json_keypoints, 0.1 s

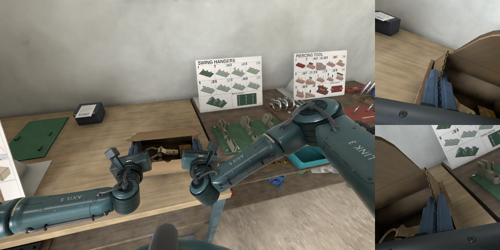R 514 -91 121, 98 -6 -19, -9 -98 -15, 2. L 516 131 128, 98 7 -18, 10 -99 14, 2. Base. Camera 113 -10 539, 77 -9 -63, -12 -99 0
{"right": {"points": [396.5, -83.4, 143.9, 515.1, -79.7, 122.5, 513.1, -101.5, 119.0]}, "left": {"points": [398.4, 121.9, 150.0, 517.2, 119.6, 129.9, 515.0, 141.6, 126.8]}, "base": [0.0, 0.0, 0.000]}

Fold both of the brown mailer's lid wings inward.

{"right": {"points": [397.2, -87.4, 145.3, 515.8, -77.4, 122.0, 512.7, -111.1, 117.0]}, "left": {"points": [399.8, 126.7, 148.1, 518.5, 116.3, 125.6, 515.5, 150.2, 120.7]}, "base": [-0.1, 0.2, 0.000]}
